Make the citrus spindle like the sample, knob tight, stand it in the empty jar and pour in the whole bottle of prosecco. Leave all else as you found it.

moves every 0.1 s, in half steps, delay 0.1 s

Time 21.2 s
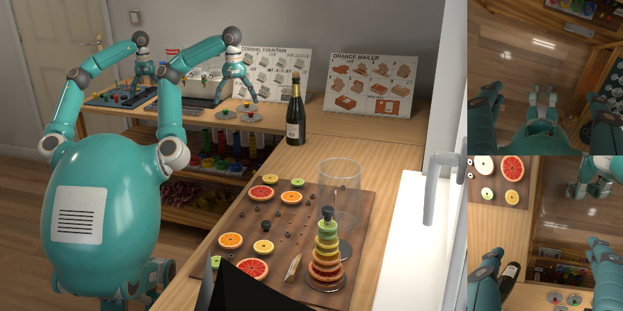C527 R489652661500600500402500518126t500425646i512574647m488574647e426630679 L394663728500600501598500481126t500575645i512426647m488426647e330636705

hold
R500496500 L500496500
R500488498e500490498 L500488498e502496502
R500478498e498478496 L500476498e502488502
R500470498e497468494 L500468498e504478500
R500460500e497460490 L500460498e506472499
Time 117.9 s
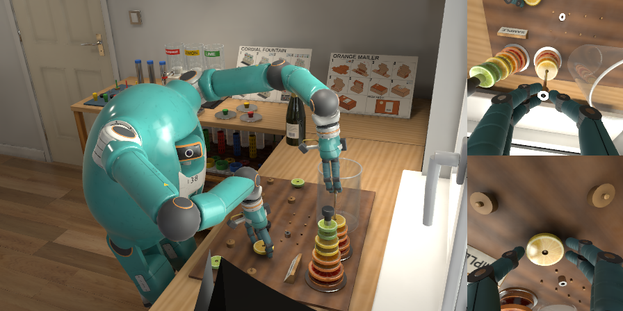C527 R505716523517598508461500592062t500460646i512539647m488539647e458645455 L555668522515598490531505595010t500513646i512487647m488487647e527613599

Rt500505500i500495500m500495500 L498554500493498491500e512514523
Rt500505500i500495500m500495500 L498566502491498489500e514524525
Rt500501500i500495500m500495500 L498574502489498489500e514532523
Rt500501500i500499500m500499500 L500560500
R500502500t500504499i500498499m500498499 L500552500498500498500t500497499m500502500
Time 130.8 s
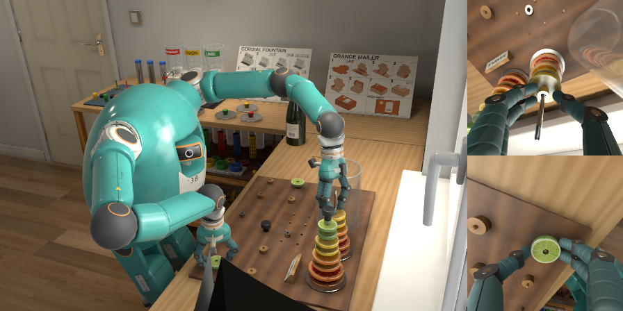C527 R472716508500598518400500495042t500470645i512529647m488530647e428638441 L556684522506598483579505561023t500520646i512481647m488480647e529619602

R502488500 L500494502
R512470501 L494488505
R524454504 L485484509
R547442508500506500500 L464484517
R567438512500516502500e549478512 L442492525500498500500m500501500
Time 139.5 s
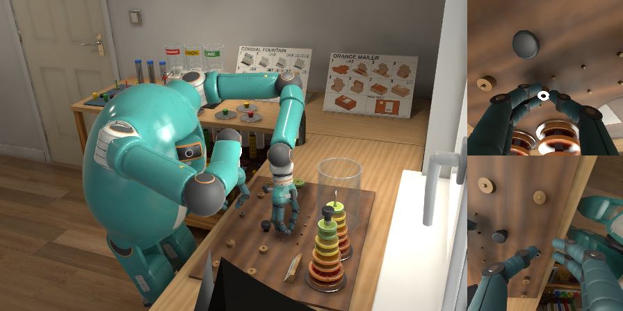C527 R483696551497598519401494512022t500480645i512519646m488519646e472638466 L525713540508598483574506567010t500514645i512487646m488487647e534627618

L530408482502508500500
L534400479502512502500
L534396479500514502500
L536396479500516500500e490454497
L538398477500516500500e489456489
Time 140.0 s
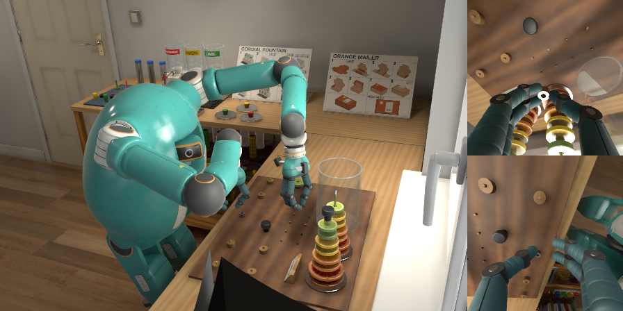C527 R483696551497598519401494512022t500480645i512519646m488519646e472637466 L533687536506598483580506559010t500514645i512487646m488487647e533615619

L542400474500516500500e488464481
L547408472502516500500
L555416467500514500500
L563434463500510500500
L561462463500506498500
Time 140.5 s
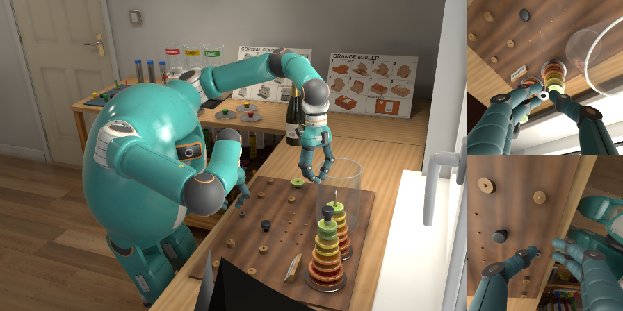C527 R482696551497598519401494512022t500480645i512519646m488519646e472637466 L546662528503598483588506547010t500514645i512487646m488487647e529606613

L553492466
L536508479
L517510491
hold
L502502500
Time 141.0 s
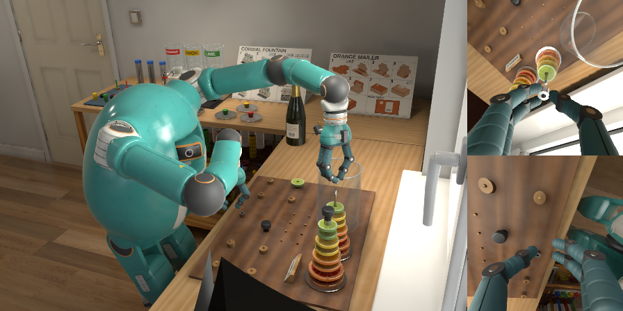C527 R483696551497598519401494512022t500480645i512519646m488519646e472637466 L556660522503598483589505546010t500514645i512487646m488487647e526609601

hold
hold
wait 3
R502502504 L500504500
R503506510 L500512500
R510516525 L500522500
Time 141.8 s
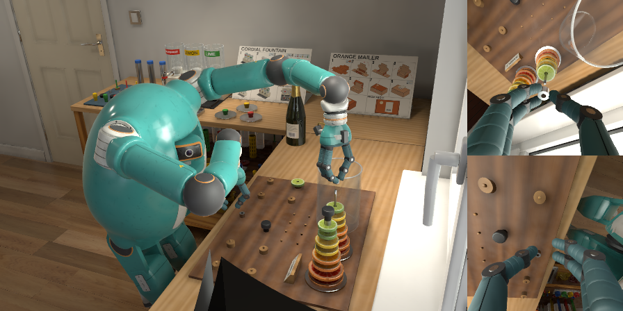C527 R483696551497598519401494512022t500480645i512519646m488519646e472637467 L556660521504598483589505546010t500514645i512487646m488487647e526609601

R518526544 L500528500e504506502
R525536562 L500526500
R528542571498500500500 L500520500
R525542562 L500524500
R518538548 L500536500
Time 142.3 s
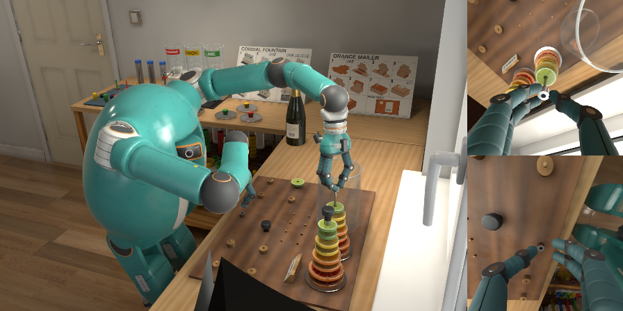C527 R488704564496598518401494512022t500480645i512519646m488519646e481644479 L556667521503598483589505546010t500514645i512487646m488487647e527611602

R510528527 L500546500
R505514512 L500548500t500497499i500502500m500503499
R502506504 L500538500t500499500i500501500m500501500
L500520500t500501500i500499500m500499500
L498508500t500502500i500498500m500498500
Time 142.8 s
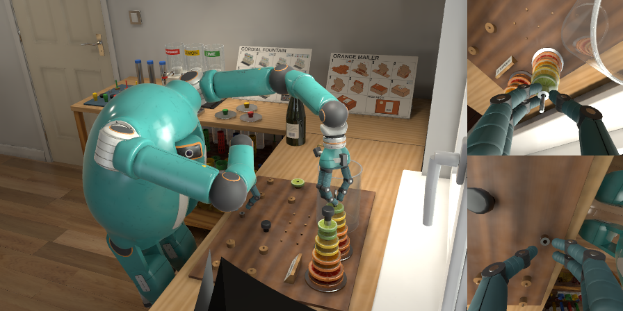C527 R491710571496598518401494512022t500480645i512519646m488519646e484648487 L556678521503598483589505546010t500514646i512487647m488487647e529617602

Lt500504500i500496500m500496500
L500500500t500504500i500495500m500495500
Lt500505500m500495500
Li500497500
hold
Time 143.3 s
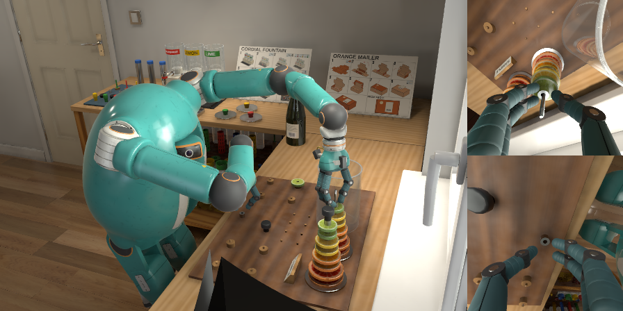C527 R491710571496598518401494512022t500480645i512519646m488519646e484648487 L556679521503598483589505546020t500519646i512482647m488482647e529618602

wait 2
L500498500
L500494500t500503500i500496500m500496500
L493488507t500512500i500488500m500488500
L483482517t500517500i500483500m500483500
L461482531i500485500e508470545
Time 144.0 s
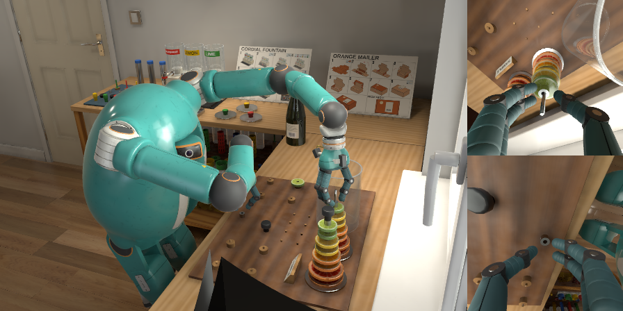C527 R491710571496598518401494512022t500480645i512519646m488519646e484648486 L555677522503598483589505546030t500524646i512478647m488477647e529617603

L444484545e511464561
L432488562e510468575
L429496574e509476583
L435502583500504500500e505480587
L446518590502504500500e503490587
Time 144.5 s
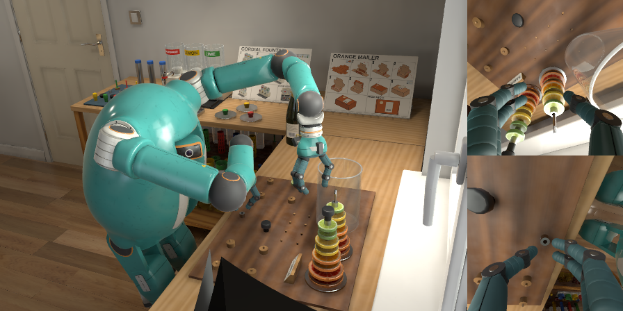C527 R491710571497598518401494512022t500480645i512519646m488519646e484648486 L541673536504598482589504546058t500538646i512463647m488464647e531608621

L462522595502504500500
L476530598502504500500
L489536599502504500500
L501540600502504498500
L512542597502504498500e481514587
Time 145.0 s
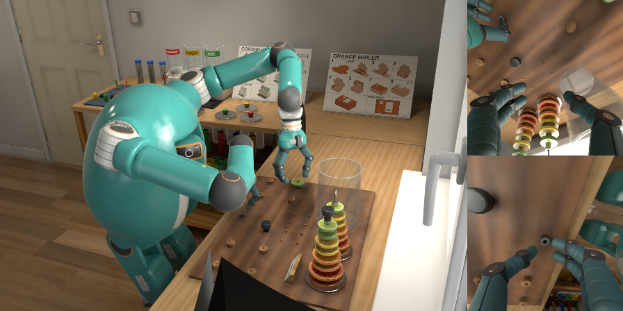C527 R491710571496598518401494512022t500480645i512519646m488519646e484648486 L532680562505598483590503543058t500538646i512463647m488463647e531609645

L518542596502504498500e475510584
L522544594502504500500e471514580
L526546593502504500500e467514577
L526546593502504498500
L524546592
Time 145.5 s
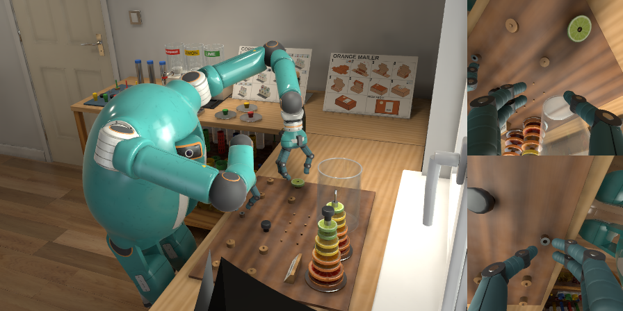C527 R491710571497598518401494512022t500480645i512519646m488519646e484648486 L537692588505599484592502540058t500538646i512463647m488463647e524613668

L518548592500502498500
L513548587
L504544571
L498536552
L498524528
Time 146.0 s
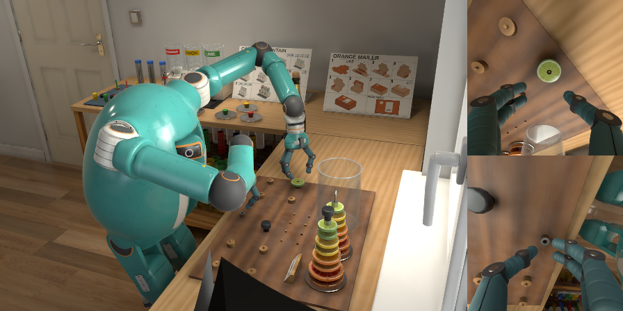C527 R491710571496598518401494512022t500480645i512519646m488519646e484648486 L542705611506598484593500538058t500538646i512463647m488463647e514616684

L499514512
hold
hold
hold
hold
hold
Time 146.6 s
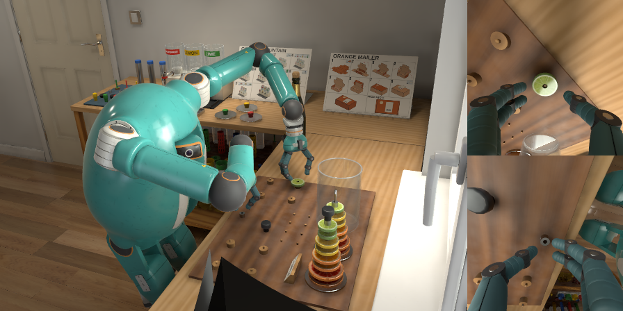C527 R491710571496598518401494512022t500480645i512519646m488519646e484648487 L541708615506598484592500538058t500538646i512463647m488463647e512617686

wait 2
L500506500
L498514500
L498526500
L498534500
L500530500e511508489
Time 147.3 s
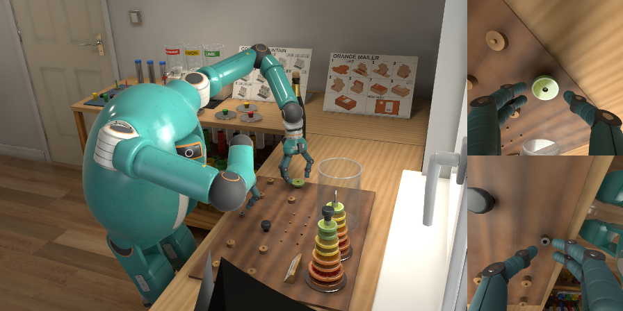C527 R491710571496598518401494512022t500480645i512519646m488519646e484648487 L541712615506598484592500538058t500538646i512463647m488463647e513619686

L500518500
hold
L500504500
hold
L500500500t500495500i500505500m500505500
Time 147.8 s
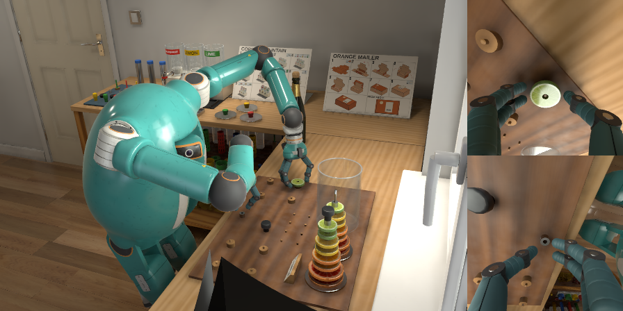C527 R491710571496598518401494512022t500480645i512519646m488519646e484648487 L541716615506598484592500538058t500538646i512463647m488463647e515620684

hold
Lt500495500i500505500m500505500
Lt500495500i500505500m500505500
Lt500495500i500505500m500505500
Lt500494500i500506500m500506500
Lt500499500i500506500m500501500
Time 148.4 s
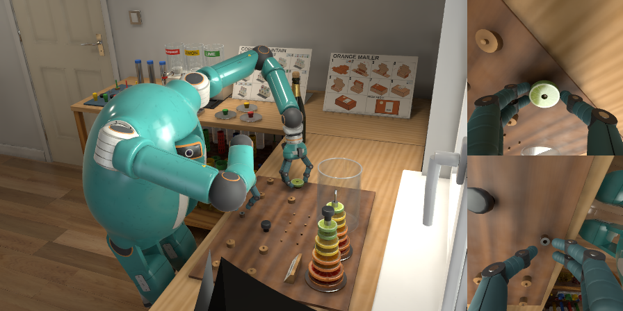C527 R491710571496598518401494512022t500480645i512519646m488519646e484648487 L541716615506598484592500538045t500531646i512470647m488470647e515620684

Lt500496499i500502499m500503499
Li500502499
Lt500494498i500502499m500504499
hold
Lt500495499i500503499
hold
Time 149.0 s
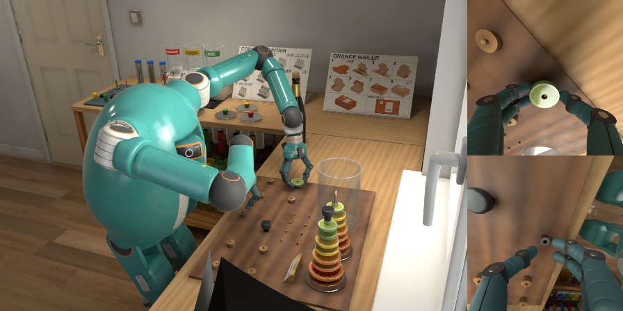C527 R491710571496598518401494512022t500480645i512519646m488519646e484648487 L541716615506598484592500538043t500530645i512471647m488471647e515620684

L500498500
L500494500
L500478496
L499458490
L496438478
